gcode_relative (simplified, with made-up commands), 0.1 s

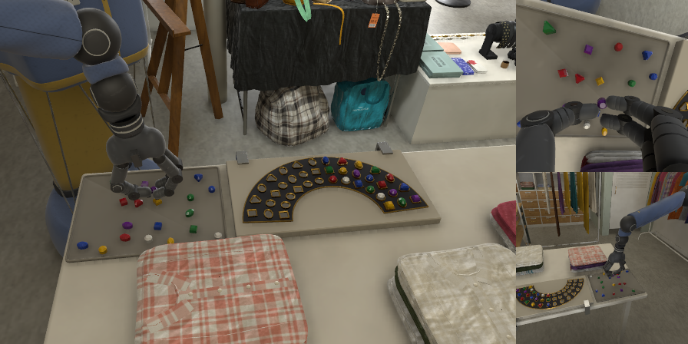R 709 -191 50, 7 13 -99, 52 84 15, 5, tips 0 -16 159, 15 15 160, -15 8 159. Base. Camera 1339 -529 725, -52 54 -66, 70 71 3

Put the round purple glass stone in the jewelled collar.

G91 G1 X15.1 Y17.0 Z0.2 A0.0 B0.1 C0.9 S0.0
